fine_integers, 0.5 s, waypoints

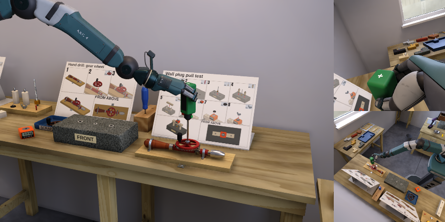R 808 371 249, 33 76 -56, 91 -41 -2, 36, tips 16 21 124, 21 72 125, 4 72 125. Base. Camera 1123 -690 557, -33 89 -32, 94 35 0
80769,37150,24911,-20161,-12852,-10486,3595,1631,2096,12434,2101,7190,12536,415,7192,12492,0,0,0

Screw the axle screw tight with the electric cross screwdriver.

80648,37176,24273,-20248,-12880,-10350,2104,1856,5411,11329,2014,4751,11758,459,6112,12165,0,0,0
